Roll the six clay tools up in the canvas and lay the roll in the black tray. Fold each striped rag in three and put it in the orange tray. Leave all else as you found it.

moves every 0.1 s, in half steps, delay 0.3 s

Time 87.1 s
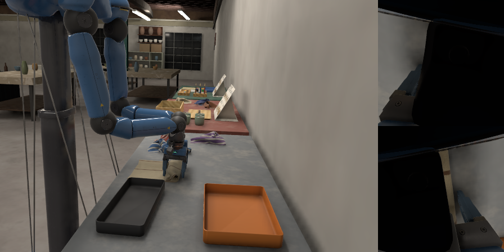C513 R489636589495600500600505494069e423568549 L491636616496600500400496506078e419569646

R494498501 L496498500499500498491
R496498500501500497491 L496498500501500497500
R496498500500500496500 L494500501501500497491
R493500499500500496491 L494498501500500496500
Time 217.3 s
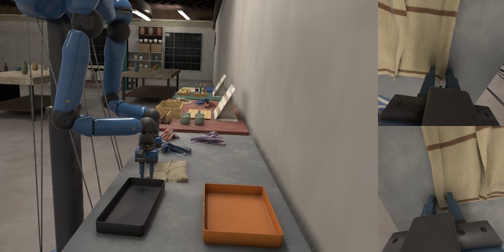C513 R461636578500600500600500501028e385566553 L460636630500600500400500499026e399567680

R504500500500500500488 L504502500500500500493
R504500500 L503502501
R504500500500500500484 L503502501501500502495
R504500500 L504502500
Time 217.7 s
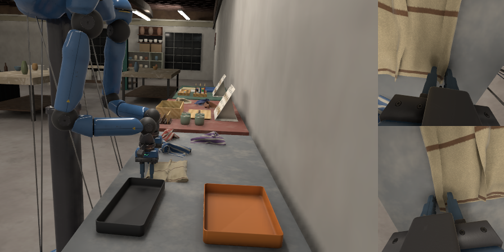C513 R461636578500600500600500501028e385567553 L461636630500600500400500499020e399567680

R504500500500500500472 L505502502500500500494
R504500500 L507502501500500500494
R507500501 L509502500
L509502500
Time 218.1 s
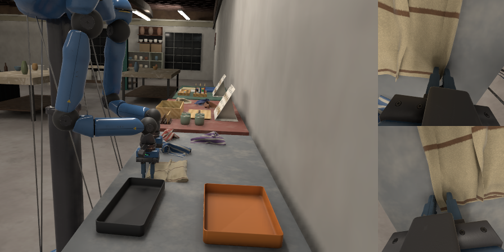C513 R462636578501600500600499501019e386567554 L461636630500600500400500499011e400568679

hold
hold
hold
R503492501 L503492501
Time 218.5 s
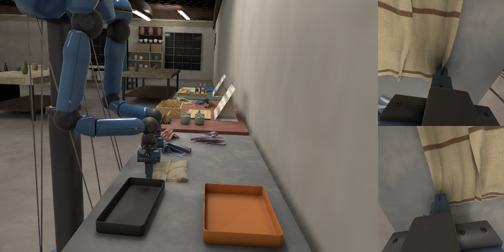C513 R463636578501600500600499501002e387567554 L463636630500600500400500499002e400568679

R506482499 L505482502
R511470499 L510470501
R513462499 L513462499499500498500
R518460499 L519458501
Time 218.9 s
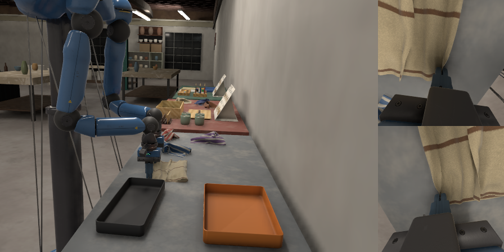C513 R464635578501600500600499501002e387567554 L463635630500600500400500499002e400568678

R525460500499500498500 L526460502501500497500
R530462500500500496500 L530462500500500496500
R532462500500500496500 L532464500500500496500
R534466499500500496500 L535466501502500495500
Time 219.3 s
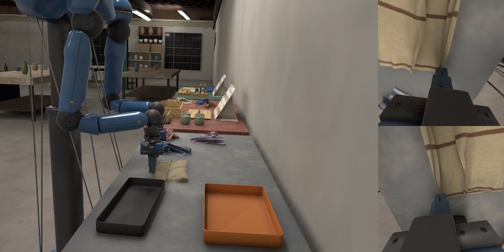C513 R467627578501600500600499501002e389568555 L467626630501600500400501499002e401568677

R537468500499500494500 L537468500502500495500
R537470500499500494500 L538468499500500496500
R539470501500498496500 L539470501500500496500
R541474500500500496500 L541474500502500495500
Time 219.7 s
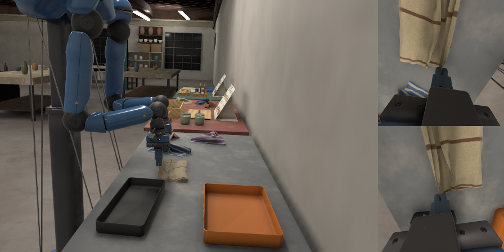C513 R475618578505600500600495501002e394568557 L474619630505600500400505499002e404569674

R543478499500500496500 L543478499502500495500
R543480499500500496500 L542480502500500496500
R541482500500500496500 L539482501500500496500
R535486501500500496500 L534486499500500496500
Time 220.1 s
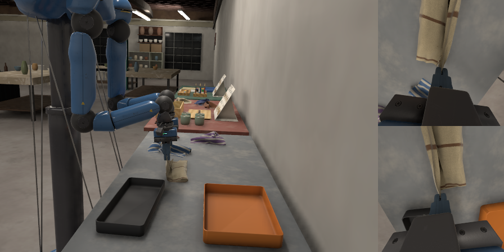C513 R483612578508600500600492501002e401569559 L483612630508600500400508499002e410569670

R528488501 L530488500
R519490501501500497500 L521490500
R514492501 L513492499501500497500
R507496501 L507496501
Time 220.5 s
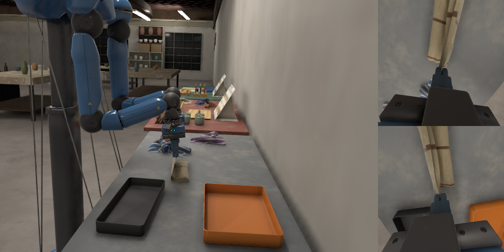C513 R492609578511599500599489501002e409569561 L492609631511599500401511499002e416569667

hold
hold
hold
hold
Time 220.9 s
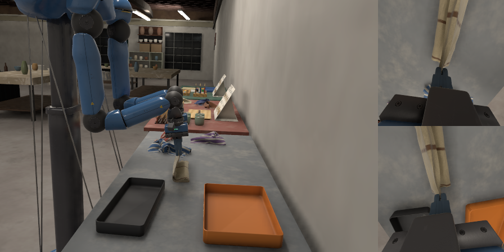C513 R495608578512599500599488501002e412569561 L494608631512599500401512499002e418569666

R504498500 L504498500
R509496500499500498500 L509496500
R513494499 L513492499499500498500
R516492500501500497500 L516490500
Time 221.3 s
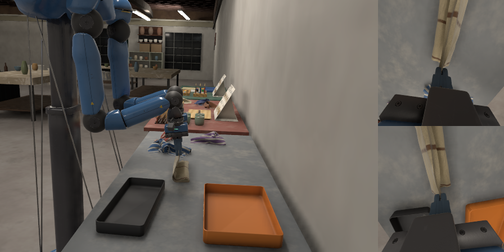C513 R495607578512599500599488501002e412569561 L495607631513599500401513499002e418569666

R516492500501500497500 L519490501501500497500
R516492500501500497500 L519492501501500497500
R513492499 L516492500
R512494500499500498500 L512494500499500498500
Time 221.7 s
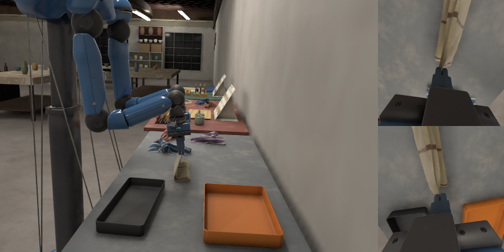C513 R498606578514599500599486501002e414569562 L498606631514599500401514499002e420569665

R509496500499500498500 L509496500
R506498499 L507496501
hold
hold
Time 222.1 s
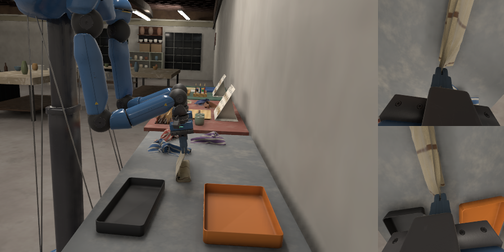C513 R501605578515599500599485501002e417569562 L501604631515599500401515499002e423569664

hold
hold
hold
hold
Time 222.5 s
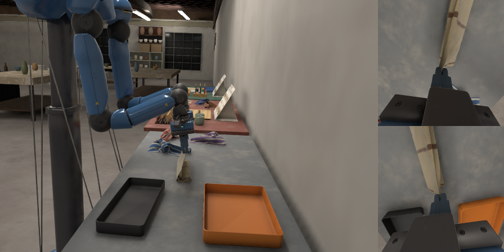C513 R501605578515599500599485501002e417569562 L502604631515599500401515499002e424569663

R507504501 L507504501
R516508500 L516508500
R525512500 L525514500
R530518501 L530520500
R535522501 L532524500501500502500
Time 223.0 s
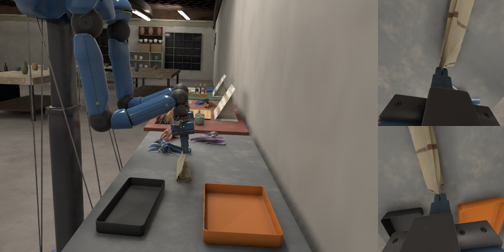C513 R502605578515599500599485501002e418569563 L503605631515599500401515499002e424569663

R537522500501500502500 L535524501
R532524500499500503500 L532526500499500503500
R530528500499500503500 L530528500500500504500
R528532501500500504500 L525532500500500504500
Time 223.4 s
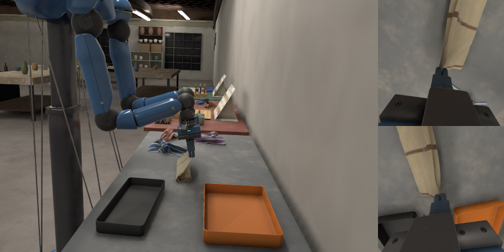C513 R509610578515599500599485501002e423568563 L510609631514599500401514499002e428568662

R523534501501500506500 L523534501500500504500
R521534500499500507500 L523534501501500506500
R520536498498500505500 L521536500499500507500
R515540498500500504500 L515538498498500505500
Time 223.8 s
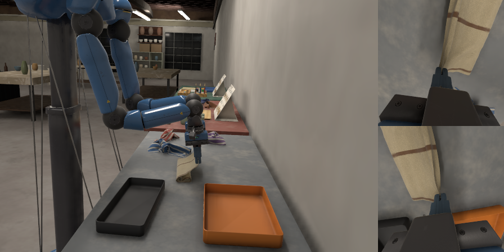C513 R516616578511599500599489501002e430566564 L516616631511599500401511499002e435567660

R509540500501500506500 L509540500499500507500
R503538501499500507500 L503540501501500506500
R500536500499500507500 L500538500500500504500
R496532502 L496532500500500504500
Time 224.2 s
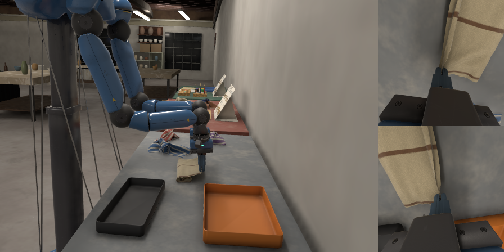C513 R520625578506600500600494501002e437564565 L520625631505600500400505499002e441565658

R494526501499500503500 L494526501
R491520500 L494518501499500503500
R493512499501500502500 L493512499
R496506500
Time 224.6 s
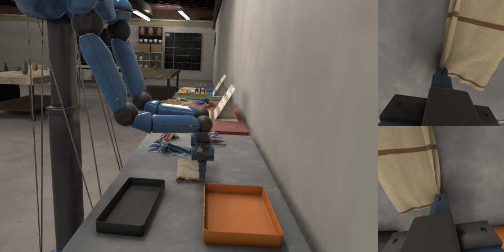C513 R520633578501600500600499501002e441563566 L520633631501600500400501499002e444563657

L497502499
hold
hold
R503500501500500500510 L503500501500500500505
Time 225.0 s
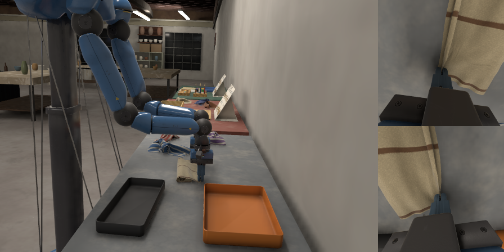C513 R519636578500600500600500501002e441563566 L519635631500600500400500499002e445563657

R504500500500500500512 L505500502500500500511
R507500501 L507498501
R511500499500500500522 L511498499500500500522
R512500500 L513500499
R513498499500500500517 L512498500500500500516
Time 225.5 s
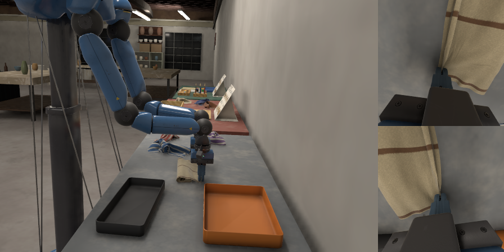C513 R519636578500600500600500501002e442563566 L520636631500600500400500499002e445563657

R513490499 L512490500
R515480498500500500504 L516480500500500500504
R516470500 L518470499
R514464501500500500512 L514464501
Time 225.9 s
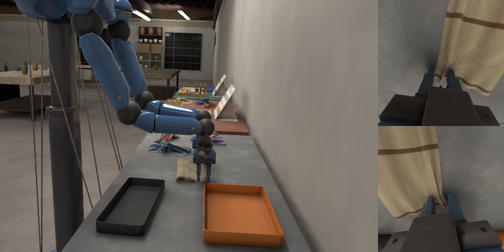C513 R522636578500600500600500501032e444561566 L522635631500600500400500499032e448562656

R499462510 L503458510
R483462519500500500517 L490454519500502500503
R466458530 L478448530500504500500
R460456538500500500513 L472442541500504500500
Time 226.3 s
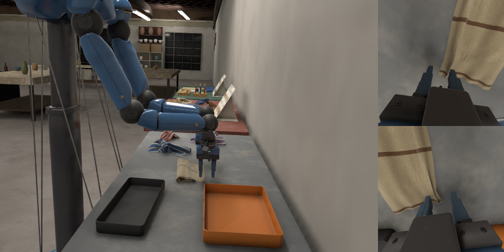C513 R525630578500600500600500501048e447560566 L526630631500600500400500499036e450561656

R454468541 L468446550501504497500
R455482543500500500504 L466456558500504496500
R455494543 L462466564500504496500
R457502542500500500505 L462472567500502496500
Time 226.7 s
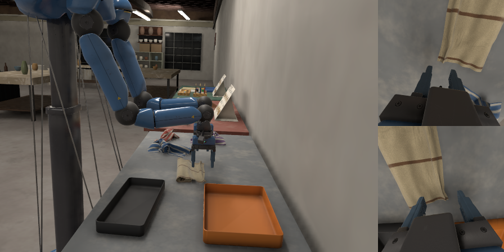C513 R519620584500600500600500501075e441563568 L522618637500600500400500502039e445564659

R459504541 L465476565502502495500
R460504540 L468476561502502495500
R466504533501500502500 L472480552500502496500
R473502526501500502504 L475484541
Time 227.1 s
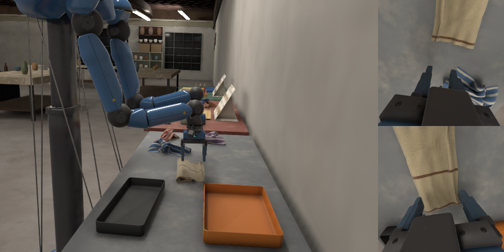C513 R509618594501600500600499501084e433565569 L514609651504600499400504504039e434567665

R479502521 L482488530502500499500
R485502515 L489492522502500499500
L493496513
R498500501 L497498504
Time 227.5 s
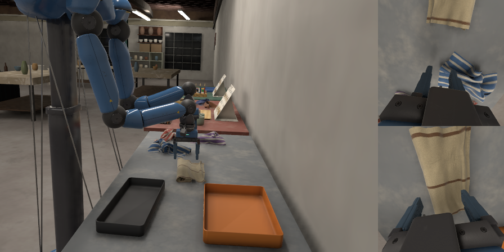C513 R502619601500600500600500501088e429566570 L507605663508600499400508505039e426569667

hold
hold
R500508500
R500518500500500500497
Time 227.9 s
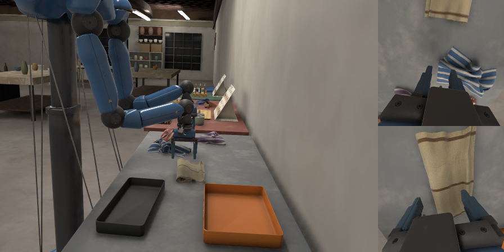C513 R500619603500600500600500501088e427567570 L506604666508600500401508505039e424569668

R498528501
R499536503
R499540503
R500538500
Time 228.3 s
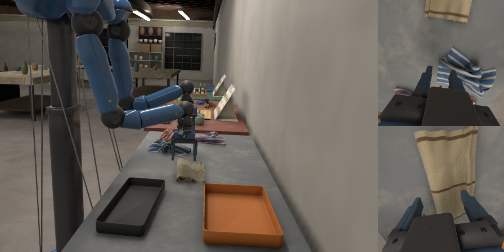C513 R500622603500600500600500501088e427567570 L506604666508600500400508505039e424569668

R500532500
R500528500
R498520501
R498514501500500500494
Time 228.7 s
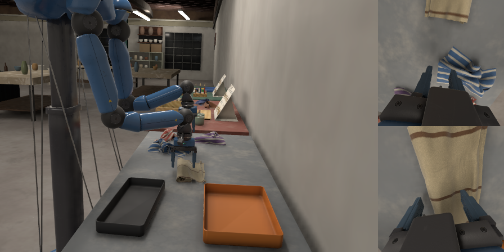C513 R500631604500600500600500501085e427567570 L506604666508600500400508505039e424569668

R503508501
R507500501
R506498499
R504500500
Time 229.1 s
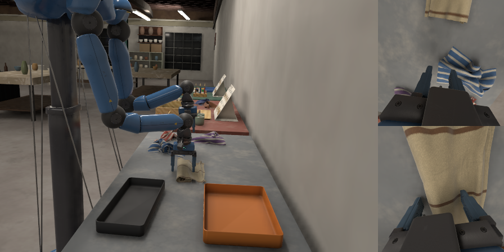C513 R500635604500600500600500501085e428567570 L506604666508600500400508505039e424569668

R504500500
R506500499
R507500501500500500494
R507498501
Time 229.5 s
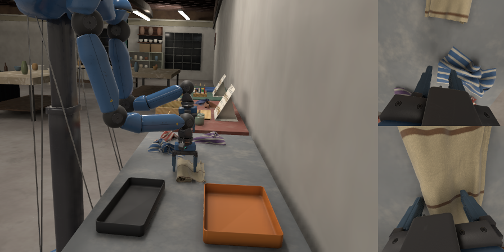C513 R501635604500600500600500501084e429566570 L506604666508600500400508505039e424569668

R506498499500500500494
R506500499
R507500501500500500494
R507500501
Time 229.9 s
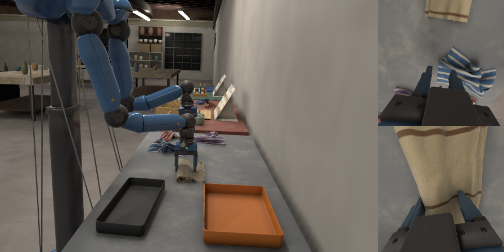C513 R503635604500600500600500501068e430566571 L506604666508600500400508505039e424569668

R506500499499500498494
R506500499
R504500500500500500494
hold
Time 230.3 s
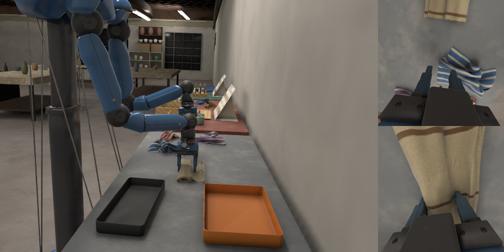C513 R504635604500600500600500501056e432565571 L506604666508600500400508505039e424569668

R500500500500500500494
hold
R498500501500500500494
hold
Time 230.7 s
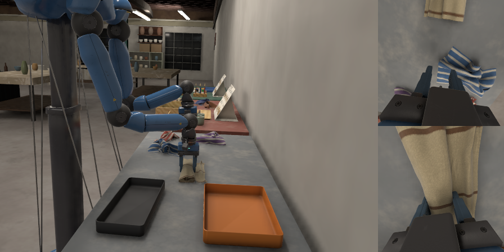C513 R505635604500600500600500501045e433565572 L506604666508600500400508505039e424569668

R500502500500500500494
R500500500
R500500500502500499494
hold
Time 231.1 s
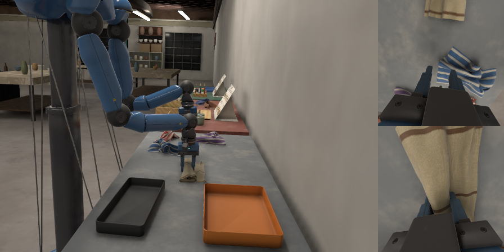C513 R505635604500600500600500501035e432565572 L506604666508600500400508505039e424569668

R499500498500500500494
hold
hold
R496502500
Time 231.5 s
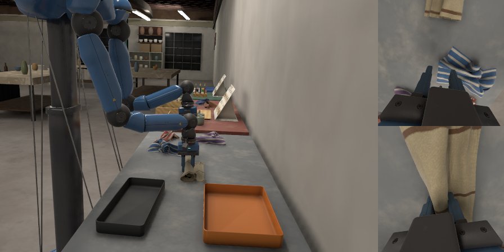C513 R505635604500600500600500501031e432565571 L506604666508600500400508505039e424569668

hold
hold
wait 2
R496502500
hold
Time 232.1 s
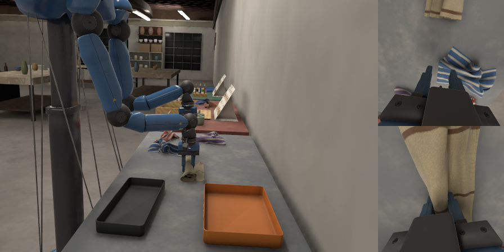C513 R505635604500600500600500501031e432565572 L506604666508600500400508505039e424569668

hold
hold
hold
hold
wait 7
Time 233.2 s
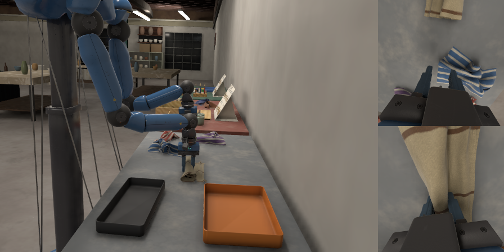C513 R505635604500600500600500501031e432565572 L506604666508600500400508505039e424569668

hold
R499498498
R497492499
R497486499
R496482497
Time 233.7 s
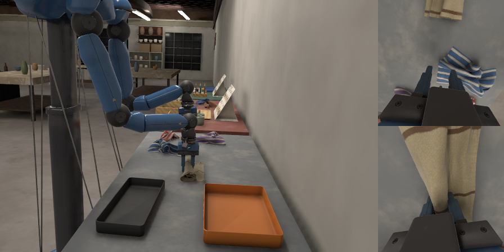C513 R505635604500600500600500501031e432565571 L506604666508600500400508505039e424569668

R499480498500500500504
R499480498500500500504
R499482498
R500484500500500500504
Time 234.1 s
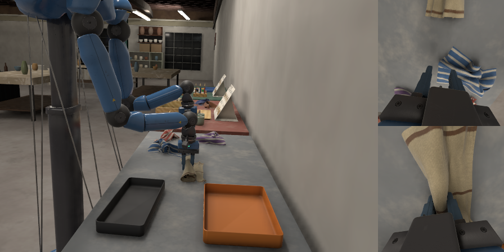C513 R505632603500600500600500501027e432566571 L506604666508600500400508505039e424569668

R500488500
R500490500500500500504
hold
hold
